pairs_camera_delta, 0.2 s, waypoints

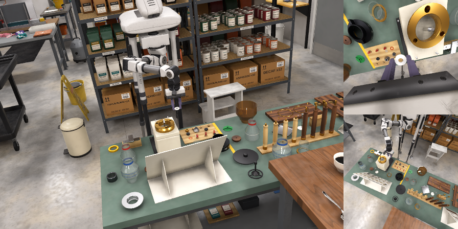R 30 -44 1829, 11 86 49, -97 20 -12, 31. Base. Camera 1117, -12 -87 -48

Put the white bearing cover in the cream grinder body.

position x=+1 y=+0 z=+0 grip=-31 | base forward=+17 left=-35 turn_left=+0.4
